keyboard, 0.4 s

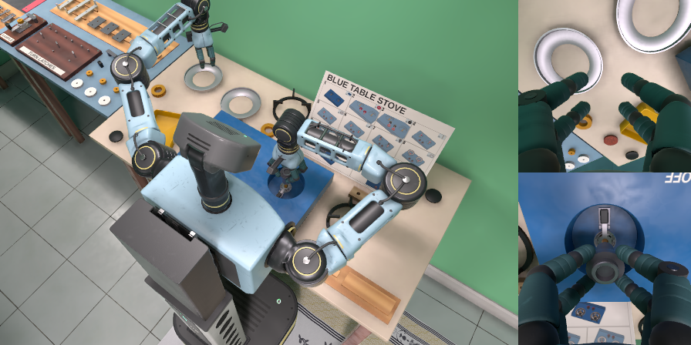R 52 999 619, 0 100 0, -81 0 59, 19, tips 19 -17 131, 19 19 131, -19 19 131, -19 -18 131. L -217 956 1066, 0 100 -1, 28 0 -96, 33, tips 18 24 131, 19 -24 131, -19 -24 131, -19 24 131. Base. Camera 1120, -3 85 53, 100 3 0

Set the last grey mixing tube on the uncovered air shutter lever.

R> a1 f15 s1 x15 L> x1
